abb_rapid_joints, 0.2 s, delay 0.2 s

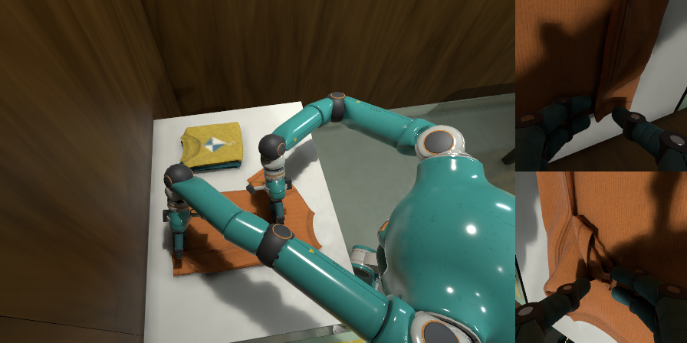R joints 94 49 -50 104 -77 82 -48, 443 4 818, -27 48 -84, 41 -73 -55, 21, tips 0 -20 146, 12 19 147, -12 18 147. L joints 124 15 -109 12 -85 99 140, 683 185 817, -5 53 -85, -49 72 48, 21, tips 0 20 146, 12 -18 146, -12 -19 147. Torso joints 332. Base. Camera 362 339 1660, 20 -48 -85, -94 -35 -2
T_ROB_R: MoveAbsJ [93.6,49.2,-50.4,103.6,-77.1,81.9,-48.0], vmax, fine, tool0;
T_ROB_R: g_MoveTo 21.1;
T_ROB_R: Set_thumb [0.0,-19.8,145.7];
T_ROB_R: Set_index [11.5,18.5,147.0];
T_ROB_R: Set_middle [-11.5,18.4,146.8];
T_ROB_L: MoveAbsJ [123.8,15.2,-109.1,11.7,-85.1,99.4,140.3], vmax, fine, tool0;
T_ROB_L: g_MoveTo 21.4;
T_ROB_L: Set_thumb [0.0,20.0,145.5];
T_ROB_L: Set_index [11.5,-18.4,146.2];
T_ROB_L: Set_middle [-11.5,-18.6,146.5];
Set_torso [332.2];
Set_base [0.0,0.0,0.0];

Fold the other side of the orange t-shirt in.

T_ROB_R: MoveAbsJ [93.8,49.9,-50.0,103.0,-76.4,82.5,-48.9], vmax, fine, tool0;
T_ROB_R: g_MoveTo 29.0;
T_ROB_R: Set_thumb [0.0,-23.2,145.6];
T_ROB_R: Set_index [11.5,22.9,147.0];
T_ROB_R: Set_middle [-11.5,23.0,146.8];
T_ROB_L: MoveAbsJ [123.7,15.6,-104.3,12.4,-89.8,100.2,140.8], vmax, fine, tool0;
T_ROB_L: g_MoveTo 28.5;
T_ROB_L: Set_thumb [0.0,23.4,145.5];
T_ROB_L: Set_index [11.5,-22.1,146.2];
T_ROB_L: Set_middle [-11.5,-22.8,146.5];
Set_torso [331.1];
Set_base [-0.1,-0.1,0.0];
